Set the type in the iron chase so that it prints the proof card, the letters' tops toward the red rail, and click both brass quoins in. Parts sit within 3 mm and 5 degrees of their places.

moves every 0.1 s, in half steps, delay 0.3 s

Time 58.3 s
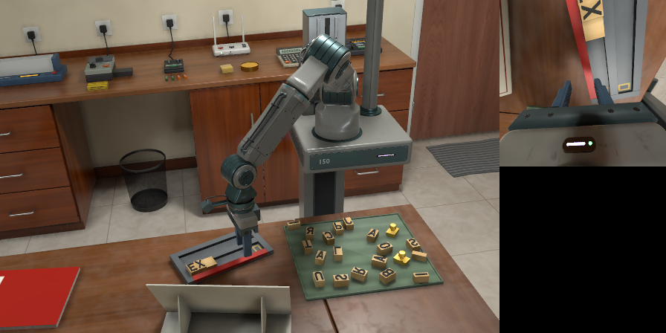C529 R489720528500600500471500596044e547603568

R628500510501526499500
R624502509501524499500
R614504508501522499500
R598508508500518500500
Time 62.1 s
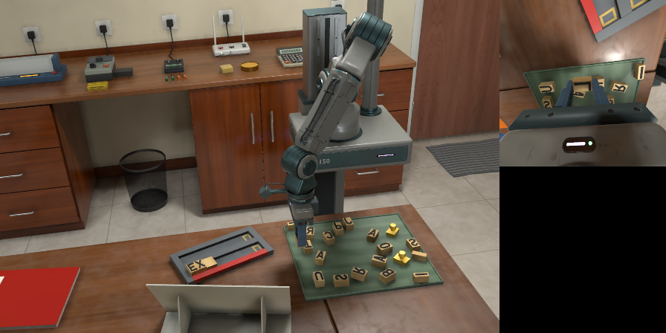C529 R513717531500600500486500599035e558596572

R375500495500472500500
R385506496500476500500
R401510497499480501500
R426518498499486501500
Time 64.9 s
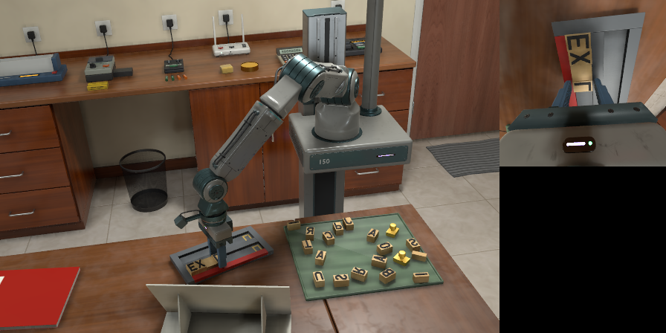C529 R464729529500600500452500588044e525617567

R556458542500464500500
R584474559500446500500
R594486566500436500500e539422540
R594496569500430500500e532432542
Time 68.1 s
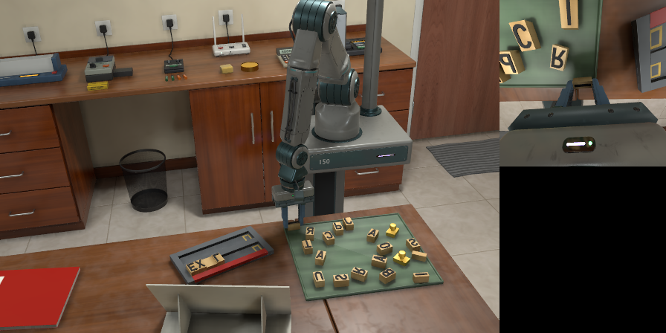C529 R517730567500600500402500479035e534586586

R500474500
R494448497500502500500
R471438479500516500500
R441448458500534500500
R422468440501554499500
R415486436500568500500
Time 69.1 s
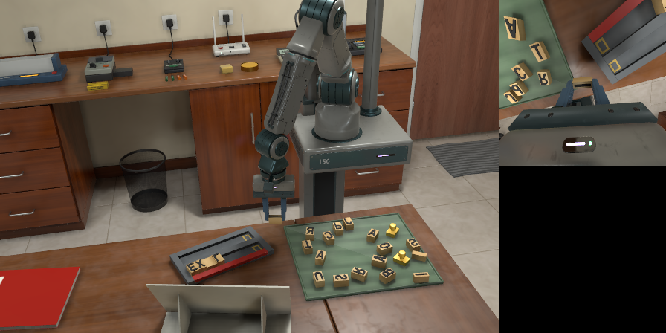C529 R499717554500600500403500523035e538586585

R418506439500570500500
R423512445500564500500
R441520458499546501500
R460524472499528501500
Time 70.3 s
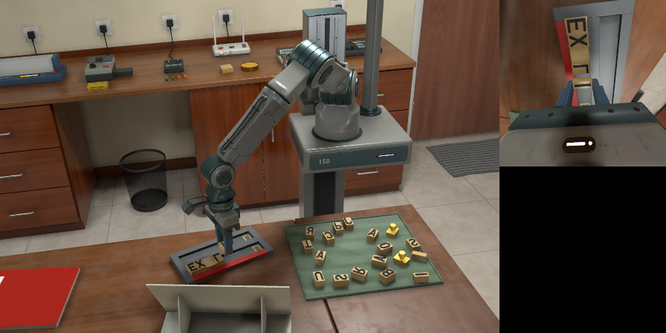C529 R469721533500600500452500588035e530609569

R500526500
R499524499
R499520499
R496514499
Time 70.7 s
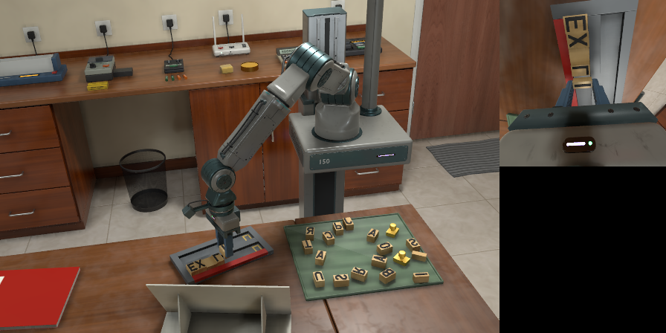C529 R470726533500600500452500588035e529611568

R496510499
hold
hold
hold
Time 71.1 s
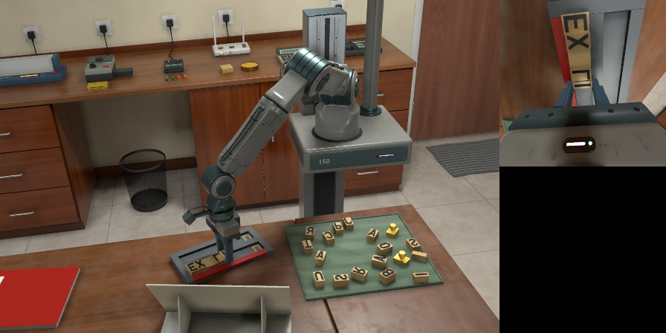C529 R469729532500600500452500588035e528614567

R499500501500500500510
R499500501500500500509
R500500500
hold
R504486498
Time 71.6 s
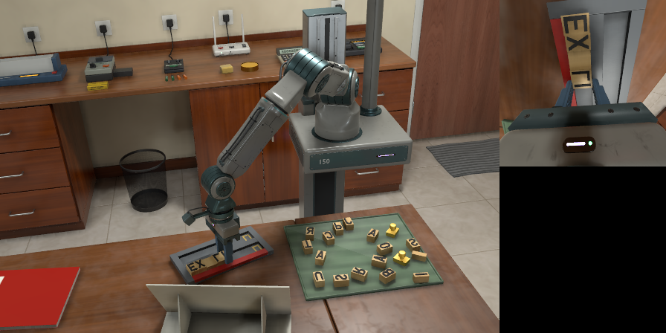C529 R469729532500600500452500588045e528614567

R513460498
R543448491500488500500
R587458481500468500500
R619476473500450500500e571456505
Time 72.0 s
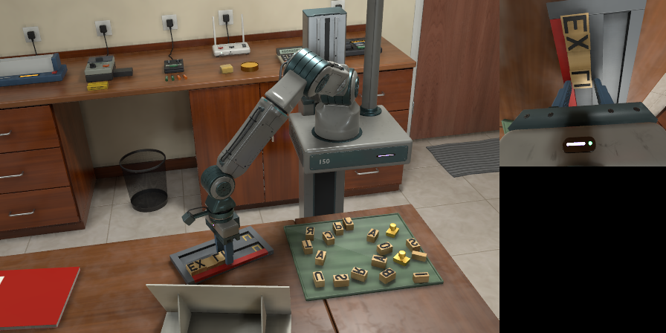C529 R469727532500600500452500588044e529611568

R629490471500440500500
R632498470501434499500
R632500470501434499500
R632500470500434500500
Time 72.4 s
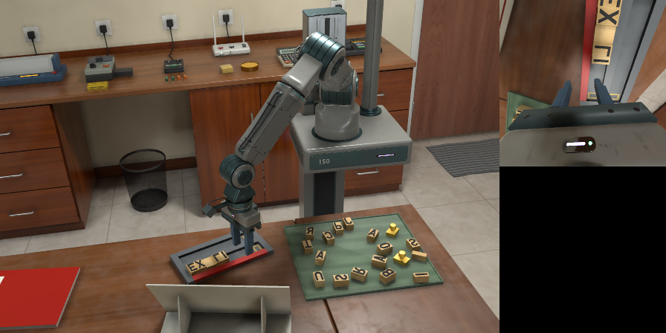C529 R488719528500600499431500572044e543602570

R632500470500434500500
R632500470500434500500
R632500470500434500500
R630500472500436500500
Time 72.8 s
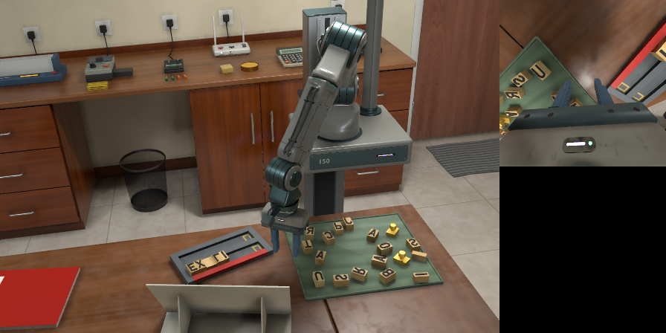C529 R517719521500600500405500531044e555597571

R630500472500436500500
R626500471500438500500e555510499
R616504473500442500500e551514497
R598510478500454500500e539516495
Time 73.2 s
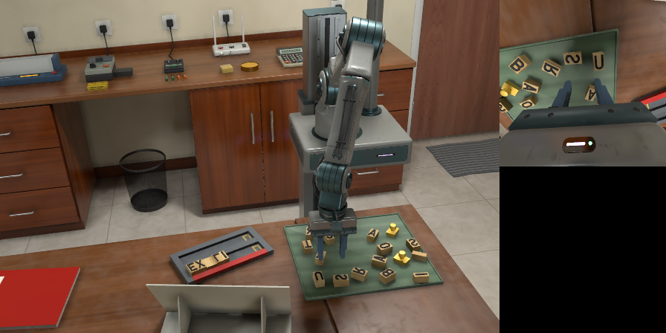C529 R545719514500600500402500483044e566596572

R570516485500474500500e529518491
R543514491500488500500e519516493
R518508495e508508497
Re501502499
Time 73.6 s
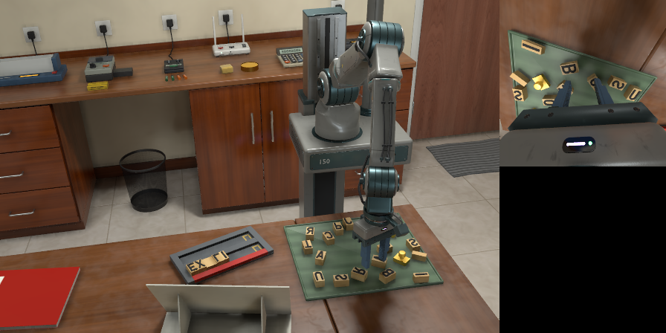C529 R568721509499600500415500447044e575600571

hold
hold
R501510501
R504522501
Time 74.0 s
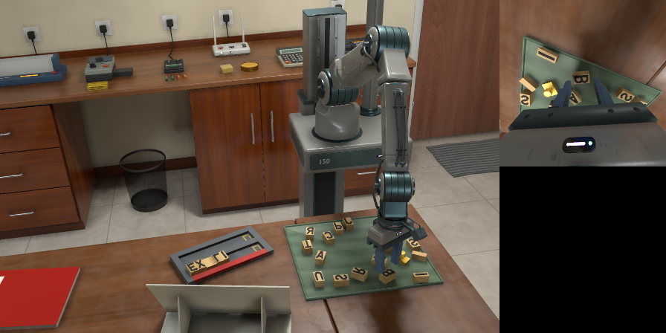C529 R572722508499600500417499444044e577601570

R504528501
R503528500
R500520500
R500512500
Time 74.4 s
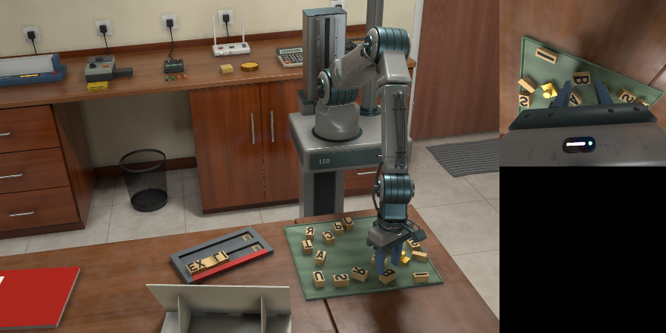C529 R572725508499600500417500445044e577603569

R500506500
R500504500
hold
hold
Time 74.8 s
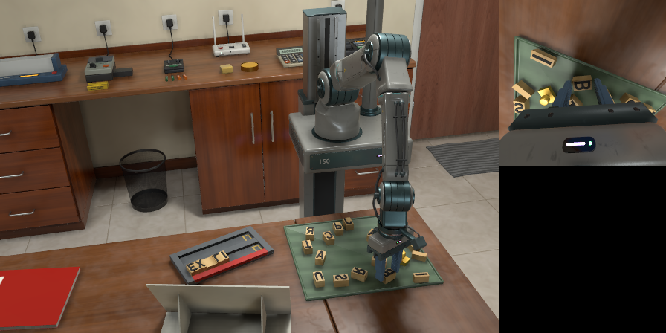C529 R572729508499600500417500445044e577605568

R500500500500500500483
hold
hold
hold
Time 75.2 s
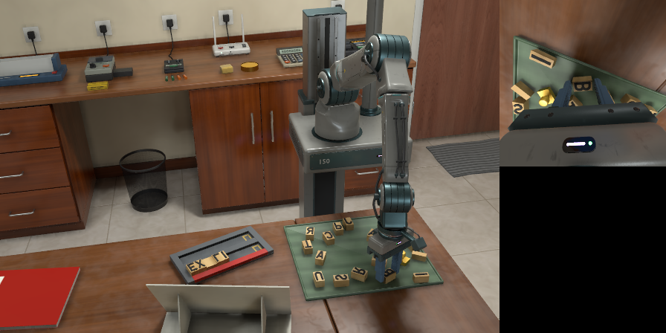C529 R572730508499600500417500445044e577605568

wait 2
R499474501
R493448502499502499500
R461438511499510499500
R423448520501522499500
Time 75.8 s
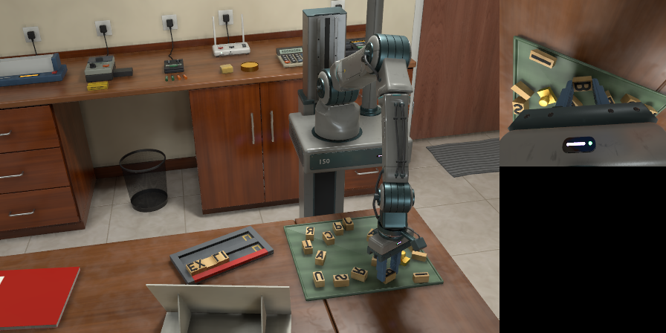C529 R572729508499600500417500445035e577604568

R397466525501540499500
R385486529500554500500e462482509
R383496532501560501500e465492503
R381500530501562501500e460498499
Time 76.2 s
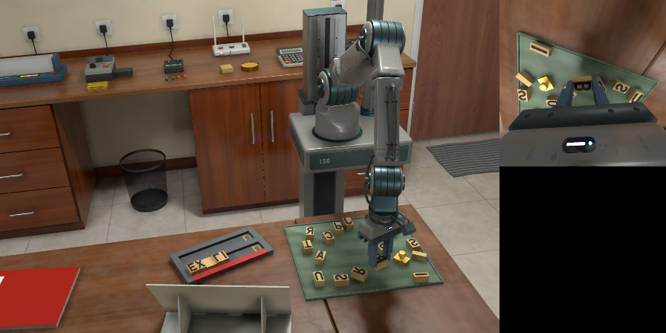C529 R561718511500600499411500455035e570595573

R381500530500562500500e456500498
R381500530500560500500
R383500529500560500500
R383500529500562500500
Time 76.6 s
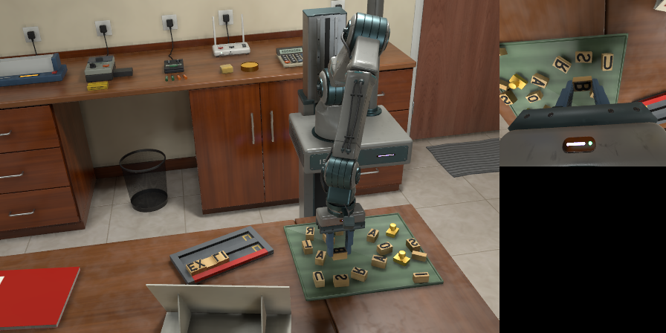C529 R536717518500600500400500498035e561594574

R384500530500562500500
R383500529500560500500
R381500530500560500500
R384502530500560500500
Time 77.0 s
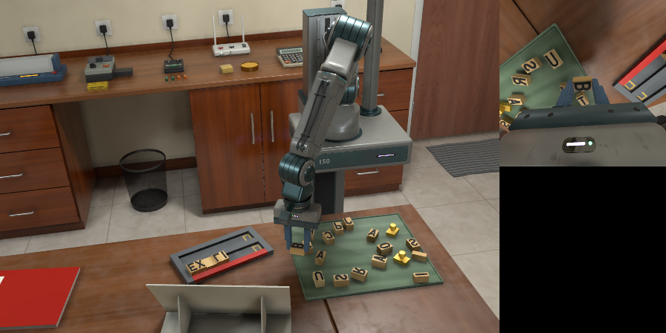C529 R511717524500600500409500542035e550596573

R395504527500554500500
R408510522501546501500
R430520518500530503500
R454524512499516501500e474528490
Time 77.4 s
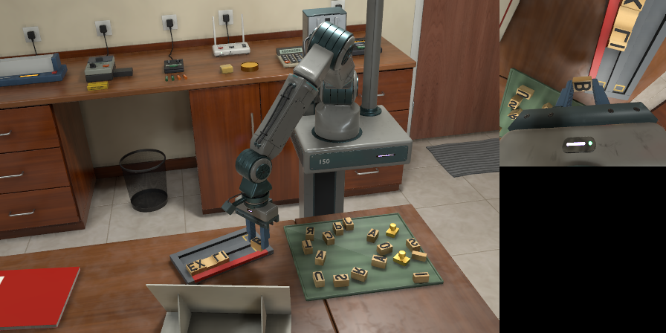C529 R486717531500600500436500577035e539601571

R479516505
hold
R500500500
hold
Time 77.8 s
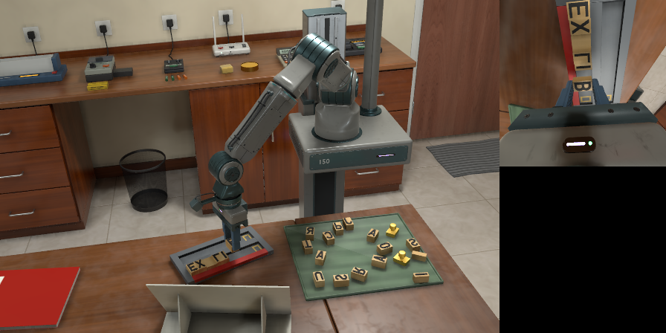C529 R473721534500600500453500588035e533607570

R500502500
R501508501
R501514501
R500522500
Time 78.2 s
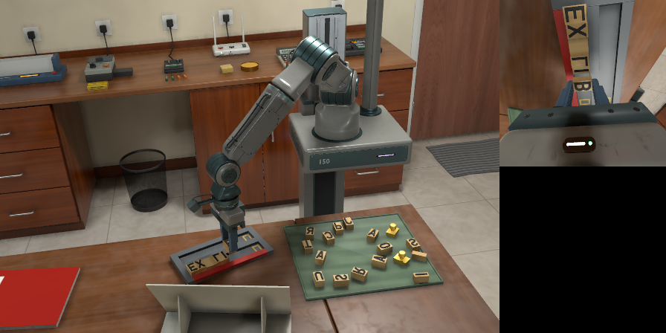C529 R473721534500600500453500588035e533607570

R499526499
R499526499
R499520499
R499514499
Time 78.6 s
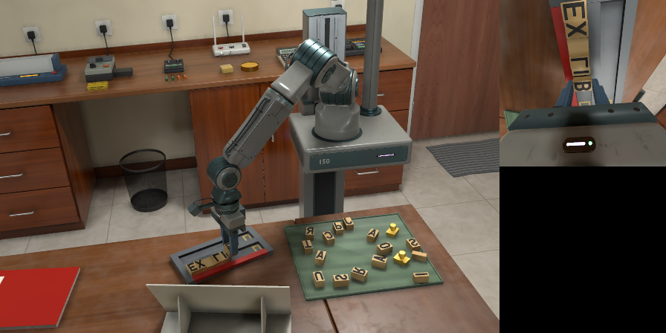C529 R473726535500600500453500588035e532609568

R496510499
hold
hold
hold
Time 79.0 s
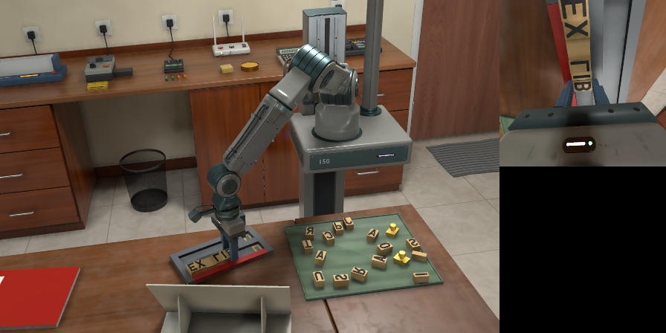C529 R472729534500600500452500588035e530612568

R500500500
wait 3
R500500500500500500510
R500500500500500500509
hold
hold
R503492500
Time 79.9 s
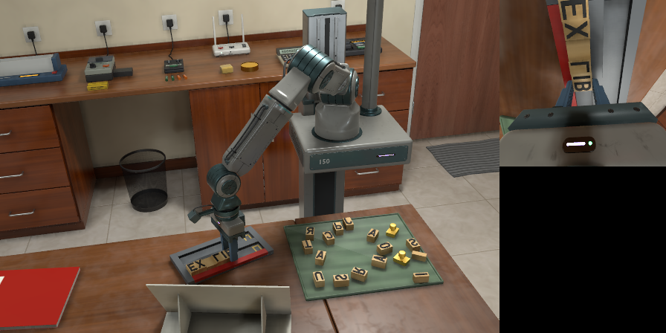C529 R472729534500600500452500588045e530612568

R507468498
R529452491500496500500
R571458481500488500500
R606474472501482499500
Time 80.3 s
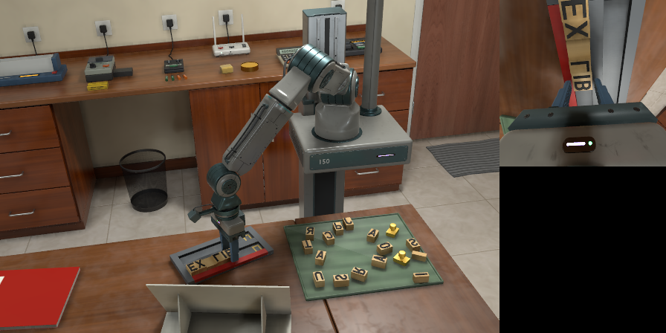C529 R473726534500600500453500588044e531610568

R621488467501478499500
R624496467500476500500
R624500467500476500500
R624500467500476500500
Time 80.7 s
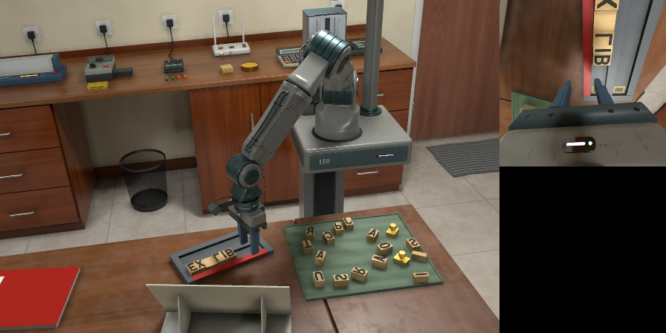C529 R492720528500600500442500582044e544602570

R624500467500476500500e575494500
R624500467500476500500
R624500467500476500500
R617500468500476500500
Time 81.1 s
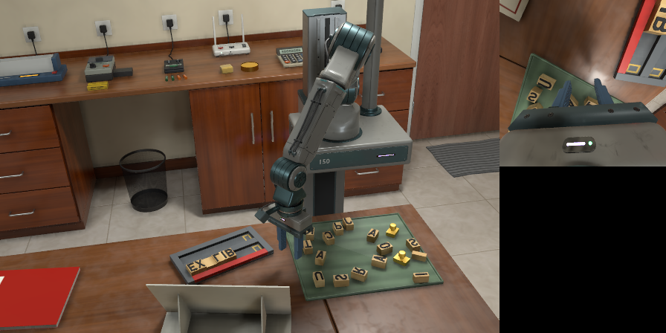C529 R519720521500600500429500570044e559599570

R610504470500478500500
R595508475500482500500
R571514481501488499500
R546516488
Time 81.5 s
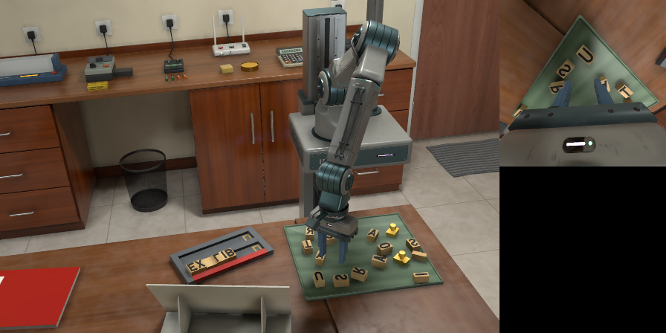C529 R544720514500600500418500557044e573599571

R521510495
hold
hold
hold
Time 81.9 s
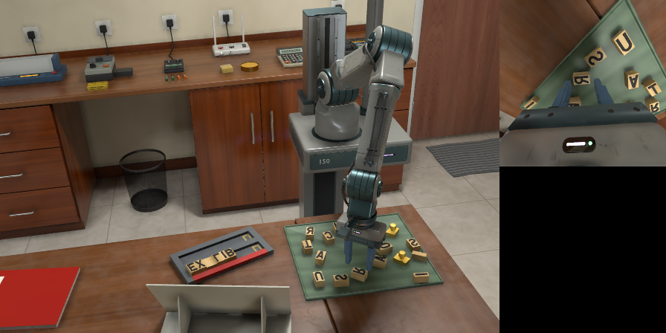C529 R555723511500600501415500552044e578602570

R500510500
R499518499500498500500
R499526499
R499526499
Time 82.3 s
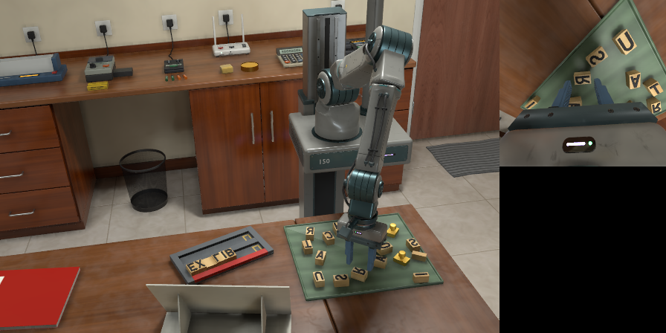C529 R555723511500600500415500552044e578602570

R500520500
R500512500
R501508501
hold
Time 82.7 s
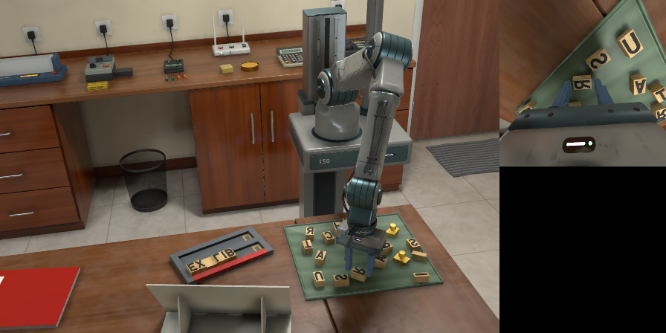C529 R555728510500600501414500552044e578606567

hold
R500500500500500500483
hold
hold
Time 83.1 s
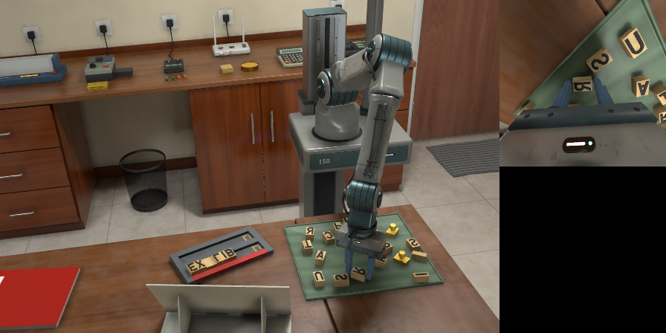C529 R555730511500600500414500552044e578606567

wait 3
R499472501
R492446503500502500500
R458436514500506500500e489460525
R419448527500512500500
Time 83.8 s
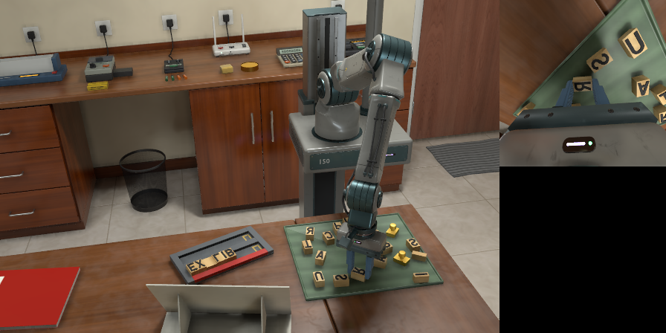C529 R555729511500600501414500552035e578605568

R390470535500518500500
R379486539500524500500
R379498539500526500500
R380500540500526500500
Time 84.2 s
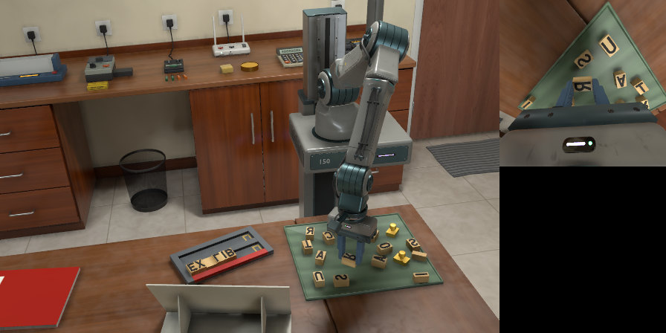C529 R544717514500600500418500557035e571597572

R379500542500526500500
R377500540500526500500
R377500540501526501500e439512496
R382500539501526501500e440518495
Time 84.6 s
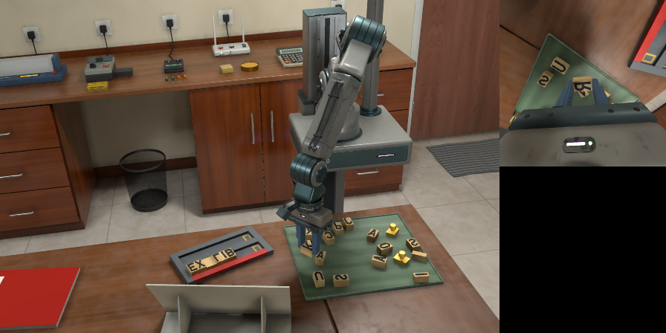C529 R518717523500600500430500571035e557596572

R390504535499524501500e439520496
R402512531499520501500
R426520525500514500500
R451524515500508500500
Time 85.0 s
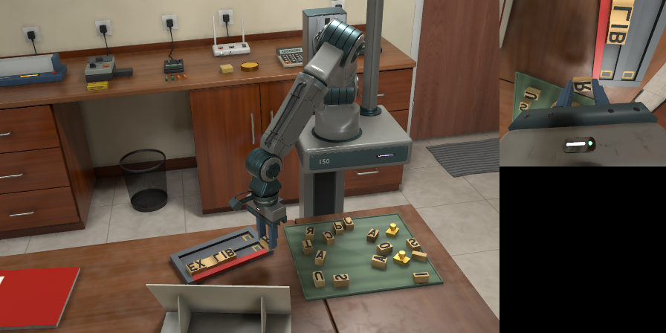C529 R492717532500600500445500583035e543599572

R476518508
hold
hold
hold
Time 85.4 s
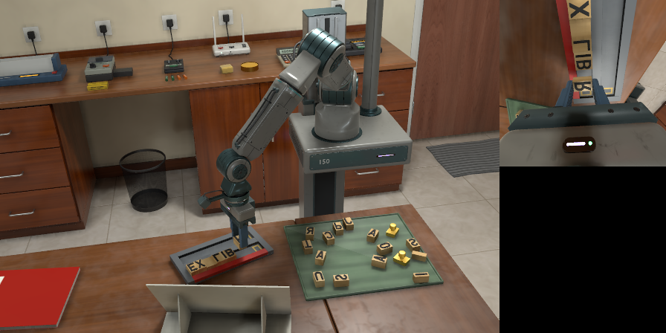C529 R478721537500600500453500588035e535604571

R500508500
R500516500
R499522499
R499526499
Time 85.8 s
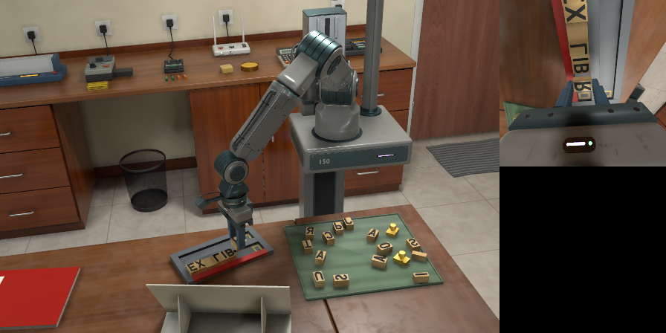C529 R478721537500600500453500588035e535604570

R500524500
R499520499
R497514497
R497510497
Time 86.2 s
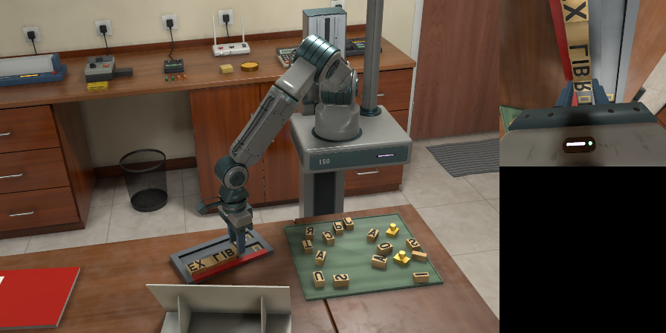C529 R478726537500600500452500588035e534607569

hold
hold
R500500500
hold
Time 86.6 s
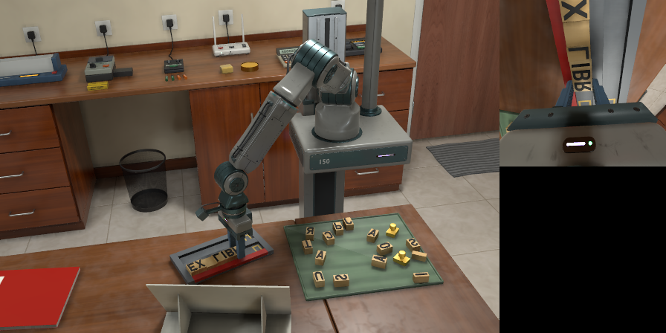C529 R477729537500600500453500588035e533609568

hold
hold
R500500500500500500510
R500500500500500500509
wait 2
R503490500
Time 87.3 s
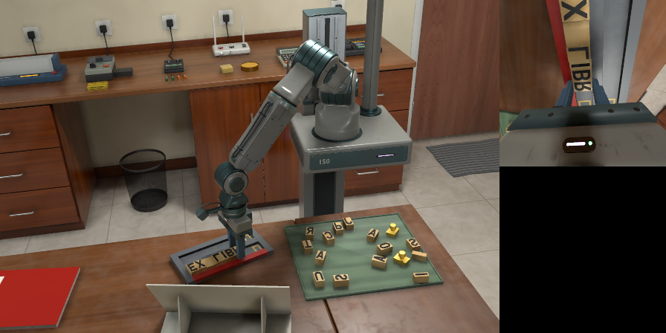C529 R477729537500600500453500588045e533609568

R511468497
R532452491500494500500
R574458481500484500500
R612474472500474500500
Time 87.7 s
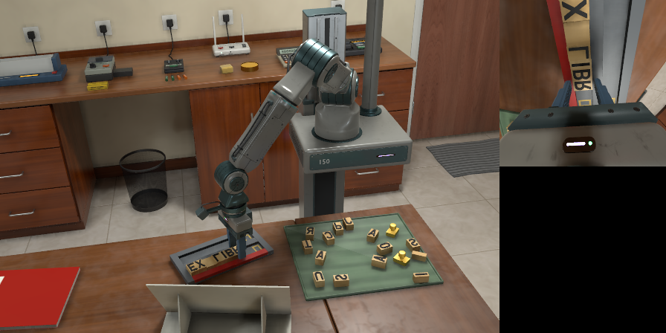C529 R478726536500600500453500588044e534607569

R629488468500466500500
R630496469500462500500
R629500468500462500500
R629500468501462499500
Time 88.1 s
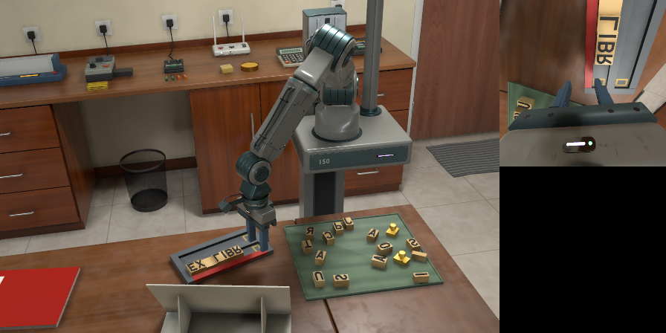C529 R499720531500600500438500578044e547598571

R629500468501460499500e572496503
R630500469500460500500e572498503
R631500468500462500500
R629500468500462500500
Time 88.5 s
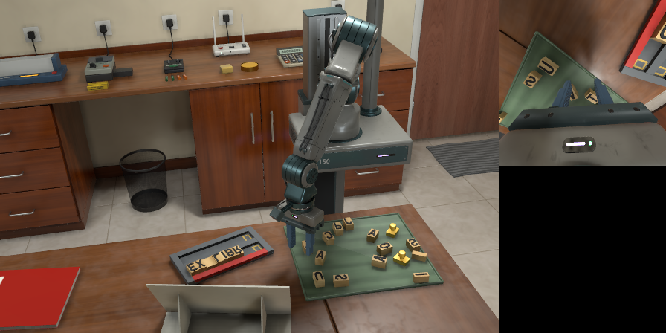C529 R526720523500600500418500557044e562596572

R627500466500462500500
R630500466500462500500
R629500468500462500500
R624502469500462500500
